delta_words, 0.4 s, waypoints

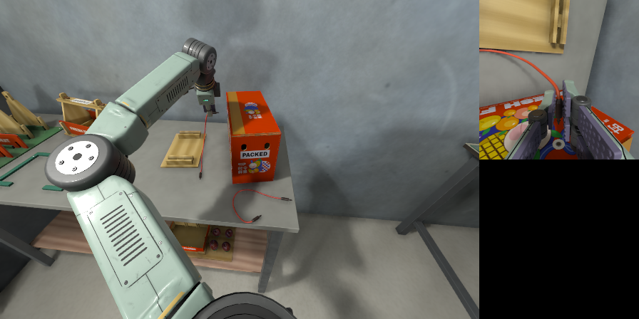R -117 318 663, -5 87 50, -8 -50 86, 8. Camera 496, 0 65 76, 100 0 0

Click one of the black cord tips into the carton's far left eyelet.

R right 28 up 1 away 3 tipaway 0 close 7
